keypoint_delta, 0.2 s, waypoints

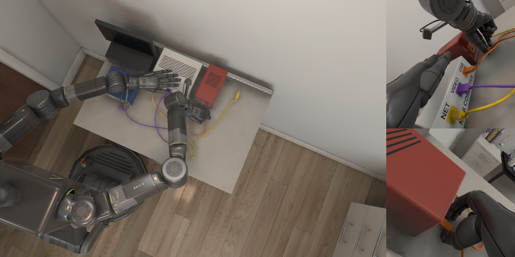R 32 1348 274, 2 100 6, 94 0 -35, 28, tips 15 25 125, 23 68 125, 6 68 125, -10 40 66, -22 39 59. L -149 1295 386, 41 91 13, -91 42 -7, 29, tips 55 -104 75, 26 -143 97, 4 -153 102, -18 -145 97, -40 -123 85. Base. Camera 1363, 0 99 15, 100 0 0

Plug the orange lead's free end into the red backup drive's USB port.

R500499505504500503496500487t500500500i500500500m500500500r500500499l500500500 L500500501496502499504499499t500500500i500500500m500499500r500500500 B500500500
